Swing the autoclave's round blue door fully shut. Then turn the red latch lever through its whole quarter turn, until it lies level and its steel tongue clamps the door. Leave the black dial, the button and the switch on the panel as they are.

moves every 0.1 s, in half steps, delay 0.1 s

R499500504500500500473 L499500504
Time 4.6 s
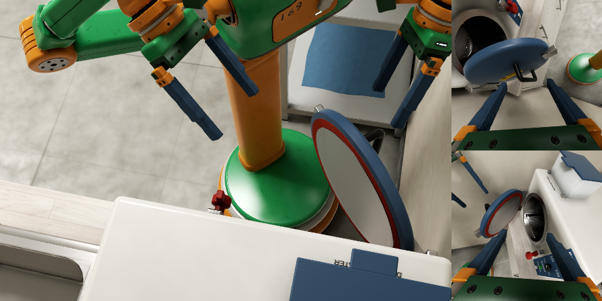C565 R489676345555566449448479417080e419672377 L544704360465584458483538591080e584649432

R505506507500490498500
R513514510499474496460
R521520511499464496473
R524522514496460497468e558568401
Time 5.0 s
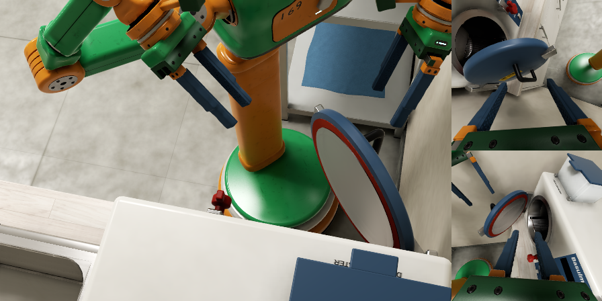C565 R490678346563564455458479412027e420677371 L543704361465584458483538591080e584648432

R528524518494460499500e552556433 L502500500e500500500
R529524522494460501500e531542470
R532522529492460503500e511528491
R538520534490462503500
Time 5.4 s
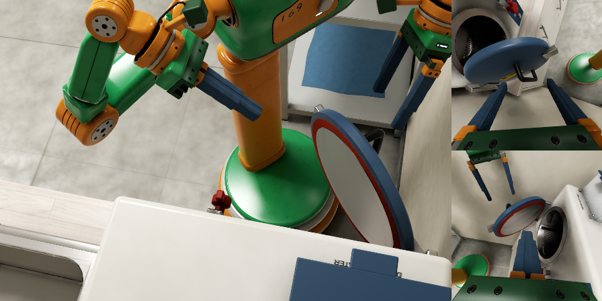C565 R496683349574562474486476404000e430689356 L544704360465584459483538591080e583648433

R543520536487464504500
R550522535487464508500
R557524538484466512500e519478480
R563524541482470514500e550470459
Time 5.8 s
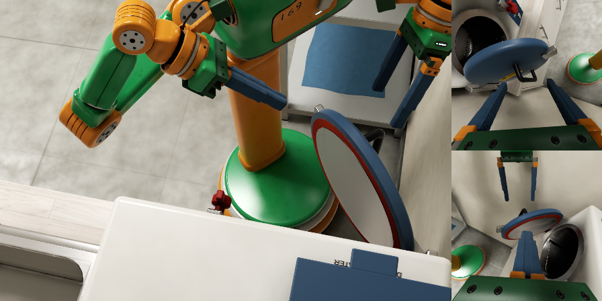C565 R506688356576564488512468406000e432690355 L543704360465584458483538591080e583648432

R566526546481472520500
R568530546480476525500
R569536542480482527500
R566540536480486529500
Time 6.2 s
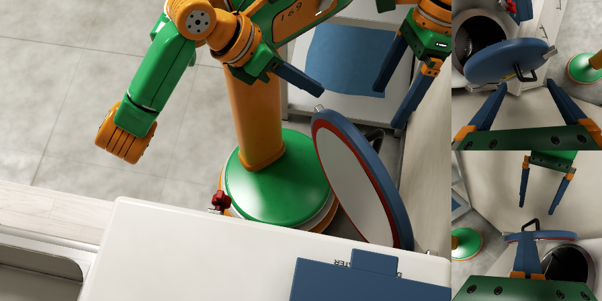C565 R520694364567574492536459416000e448683344 L544704360465584458483538591080e583648432

R557548526481488532500e604454496
R548558515481490534500e580460505
R535570499485492534500e562482507
R521584481487492535500e548510503
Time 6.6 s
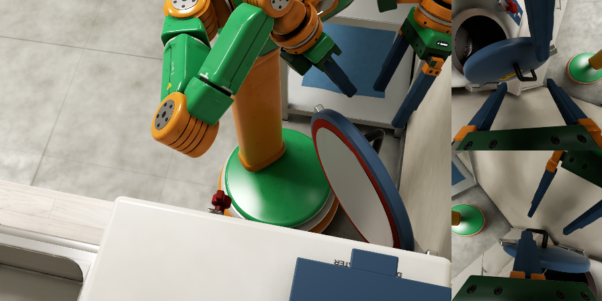C565 R531705369547587487553460425000e470674342 L544704360465584458483538591080e583648433

R507572477490494527500
R500538486494496513500
hold
hold
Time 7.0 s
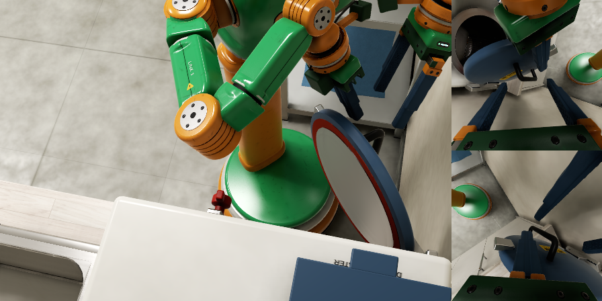C565 R533717365534593484562465430000e478676342 L544704360465584458483538591080e583648433

hold
hold
R475498488
R449498475500502500500
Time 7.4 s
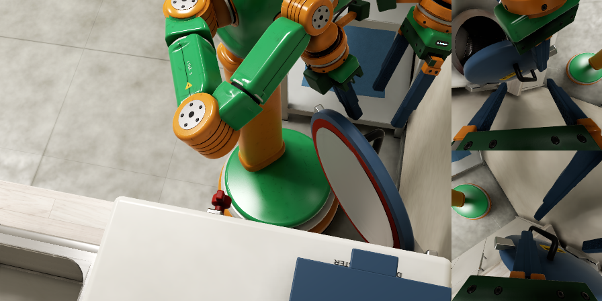C565 R533717365534593484562465430000e478676342 L544704360465584458483538591080e583648433

R427498461498514502500
R416498452496524501500e413500504
R417498444496530501500e407494513
R422498438495532503500e415502516
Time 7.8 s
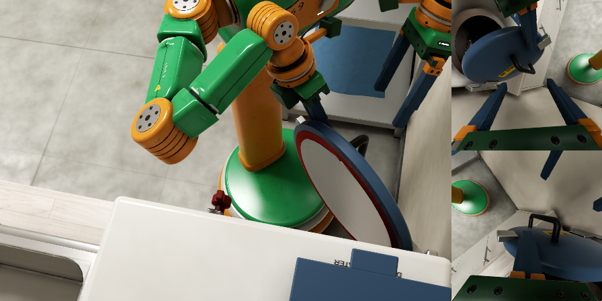C565 R519716356532592479554464424000e462678341 L544704360464584458483538591080e584648433

R430500436497532504500e429512518
R437500432495530503500e443514520
R442500425495530503500e451512521
R448498422495532503500
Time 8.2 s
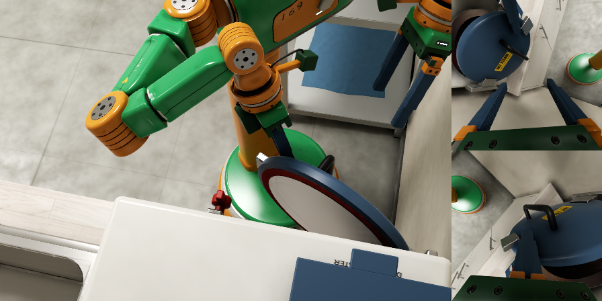C565 R505716343525592470537462415000e446679346 L544704360464584458483538591080e584648433

R455498419493532503500
R463498418493530503500
R470498427496520501500
R478498440
